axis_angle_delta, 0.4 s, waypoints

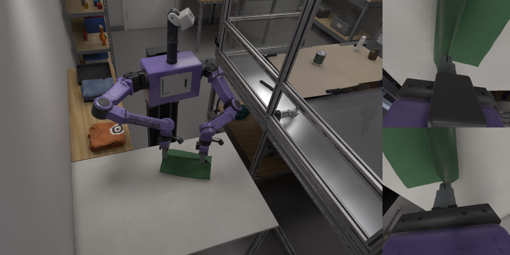R 412 -173 101, 13 -9 -99, 83 -54 16, 2. L 527 10 111, 14 -9 -99, -83 53 -16, 2. Base. Camera 1357 -528 1329, -63 34 -70, 41 91 7

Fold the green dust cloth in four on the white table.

right position: -1.3 0.8 -0.5; rotation: 0.60 0.77 0.21 0.1; gripper: 0.0
left position: -1.3 0.8 -0.5; rotation: 0.27 0.94 -0.18 0.2; gripper: 0.0
base: 0.0 0.0 0.0
